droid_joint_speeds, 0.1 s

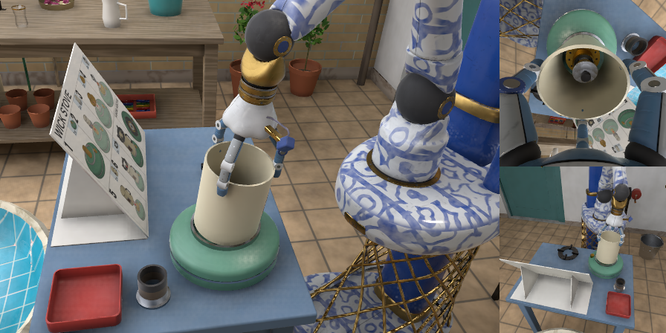R joints 0 10 -7 117 -6 49 23, 450 -72 937, 7 -11 -99, 89 -44 12, 119, tips 0 -68 148, 59 34 147, -58 33 147. Torso joints 464. Base. Camera 849 486 1424, -49 -65 -58, -83 56 7

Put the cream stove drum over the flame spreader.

[0.12, 0.11, 0.00, -0.14, 0.20, 0.11, -0.25, 0.27, 0.000, 0.000, 0.000, 0.000, 0.000, 0.000, 0.000, 0.000, 0.000, 0.000, 0.000, 0.000, 0.00]
